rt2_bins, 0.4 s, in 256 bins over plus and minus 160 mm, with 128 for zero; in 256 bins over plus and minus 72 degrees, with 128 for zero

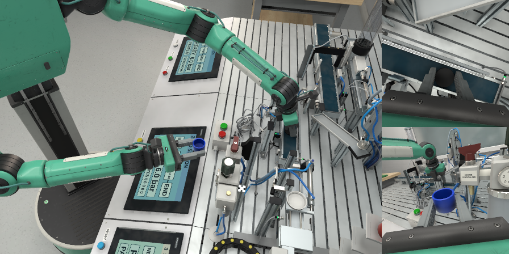R 486 369 202, 29 95 -8, 96 -29 -1, 38. L 556 743 106, 21 28 -94, 82 -57 1, 38. Camera 944 33 1017, -52 35 -78, 56 83 0

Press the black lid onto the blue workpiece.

0 128 128 128 128 128 128 189 128 128 144 128 128 128 188
